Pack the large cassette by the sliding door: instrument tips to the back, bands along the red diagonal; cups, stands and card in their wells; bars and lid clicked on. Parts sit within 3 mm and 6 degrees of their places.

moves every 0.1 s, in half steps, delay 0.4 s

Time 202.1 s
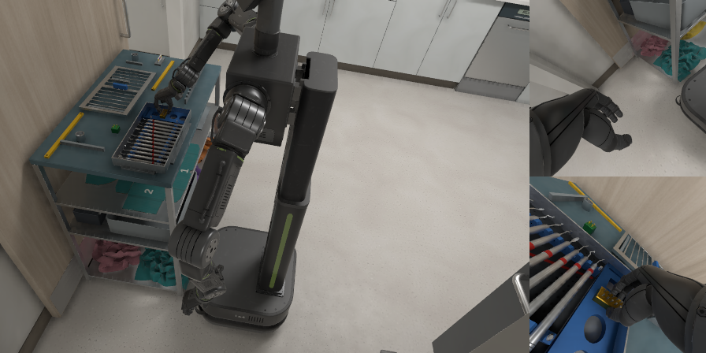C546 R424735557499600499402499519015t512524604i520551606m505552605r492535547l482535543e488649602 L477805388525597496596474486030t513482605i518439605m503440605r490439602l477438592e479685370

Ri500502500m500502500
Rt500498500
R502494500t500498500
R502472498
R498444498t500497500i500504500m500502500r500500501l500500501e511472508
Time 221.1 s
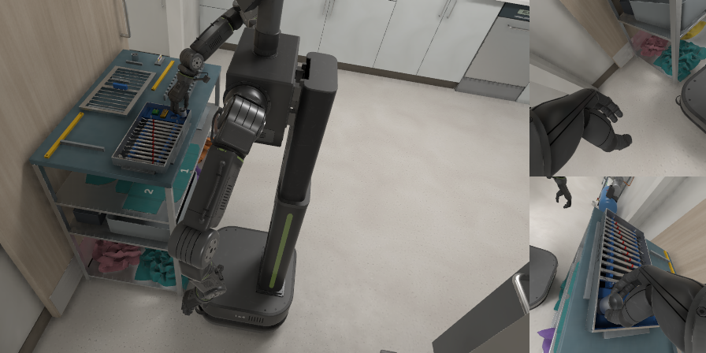C546 R443727551509599511439514422022t512521604i520556605m505556605r491536547l482535543e501643607 L477805388525597496596474486030t513482605i518439605m503440605r490439602l477438592e479685370

R500508498495500505500
R504506501488500510500
R505508505485500513500
R507510505486500512500
R505512505488500510500
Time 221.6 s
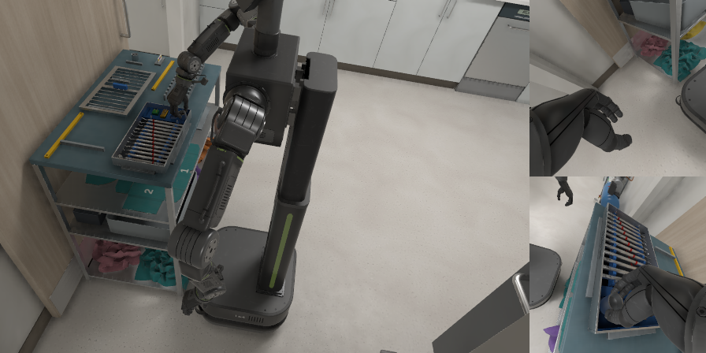C546 R443731551513598512439518423022t512521604i520556605m505556605r491536547l482535543e498644606 L477805388525597496596474486030t513482605i518439605m503440605r490439602l477438592e479685370

R506510503
Rt501514496i499493498m500493497
Rt500505499i500498499m500498499
R502500500t500499500i500501500m500501500
Rt500499500i500501500m500501500
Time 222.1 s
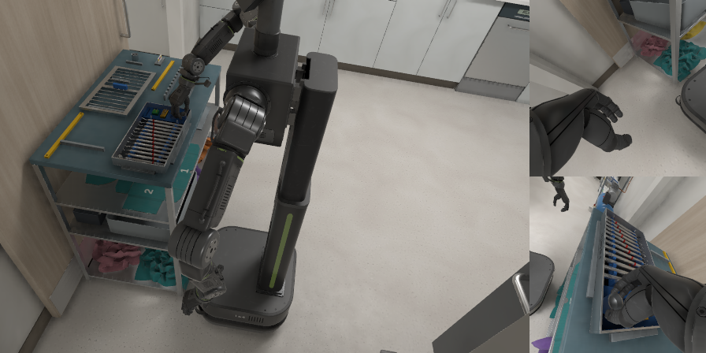C546 R443733552506600504438507422022t512521604i520556605m505556605r491536547l482535543e501645607 L477805388525597496596474486030t513482605i518439605m503440605r490439602l477438592e479685370

Rt500498500i500502500m500502500
Rt500498500i500502500m500502500
Rt500496500i500504500m500504500
Rt500497500r500500501l500500501
Rt501499500r500499504l500498502
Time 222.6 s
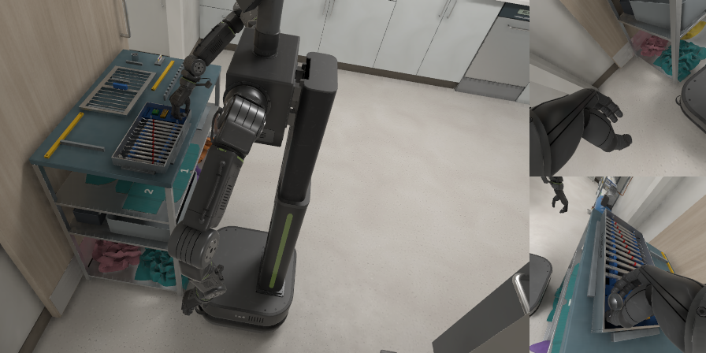C546 R444734552505600502438504422026t512519605i520558605m505557605r491536547l482535543e502646607 L477805388525597496596474486030t513482605i518439605m503440605r490439602l477438592e479685370

Rr500499503l501497503
R502496500r500498505l500499503
R502476500r500500503l501500502
R502452498r500501503l500500502
R502424498m501500500r500500502
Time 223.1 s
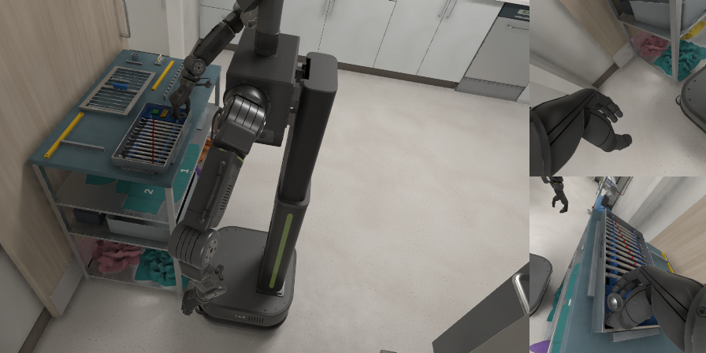C546 R444734552505600502438505422033t512516605i520562605m505562605r491536548l481535544e502646607 L477805388525597496596474486030t513482605i518439605m503440605r490439602l477438592e479685370

R502406498l500500501
R502410500l500500501
R502424500r500500501l501500501
R502452500r500500501l501500501
Rl501500501
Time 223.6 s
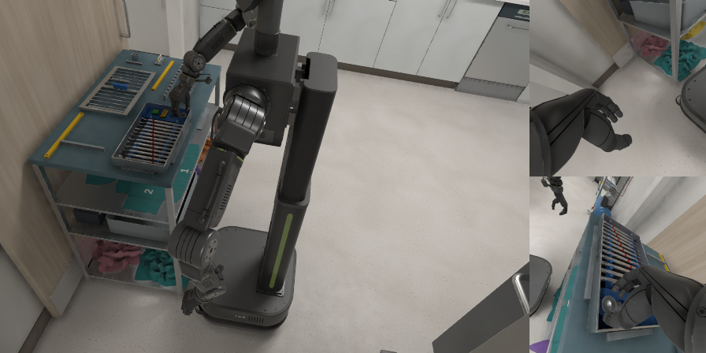C546 R444728552505600502438505422033t512516605i520562605m505562605r491535553l482533547e505644607 L477805388525597496596474486030t513482605i518439605m503440605r490439602l477438592e479685370

Rr500499501l500500501
Rl500500501
hold
hold
B499498501
